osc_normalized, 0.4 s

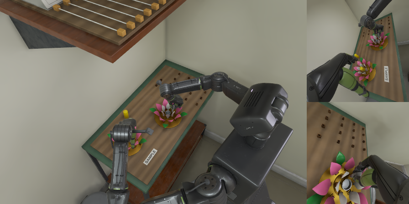R 525 -182 93, 5 18 -98, -31 -93 -19, 1, tips 15 38 125, 25 54 126, 7 54 126, -10 42 56, -22 42 51. L 461 202 310, 0 0 -100, -70 72 0, 96, tips 15 12 123, 21 -106 124, 4 -106 125, -13 -107 122, -28 -104 102. Base. Camera 15 488 1192, 45 -44 -78, -73 -68 -4

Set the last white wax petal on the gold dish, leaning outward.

[-0.003, -0.002, -0.060, 0.000, 0.000, 0.000, 1.00, 0.000, 0.000, 0.000, 0.000, 0.000, 0.000, 0.000, 0.000, 0.000, 0.000, 0.000, 0.000, 0.000, 0.000, 0.000, 0.000, 0.000, 0.000, 0.000, 0.000, 0.000, -1.00, 0.000, 0.000, 0.000, 0.000, 0.000, 0.000, 0.000, 0.000, 0.000, 0.000, 0.000, 0.000, 0.000, 0.000, 0.000, 0.000, 0.000, 0.000]
